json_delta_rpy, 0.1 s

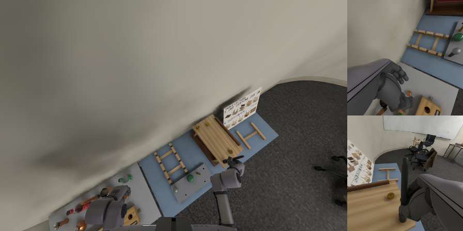R 244 -370 267, 43 5 -90, -9 -99 -10, 7, tips 15 35 124, 21 57 125, 5 57 125, -12 43 56, -28 40 51. L 40 263 304, -53 -3 -85, -85 -1 53, 42, tips 15 -19 124, 23 -75 126, 5 -75 125, -11 -40 66, -27 -37 59. Base. Head 0 67. Camera 218 0 1074, 39 0 -92, 0 -100 0

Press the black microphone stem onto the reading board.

{"right": {"position": {"x": -0.2, "y": 0.4, "z": -2.0}, "grip": 0.00}}
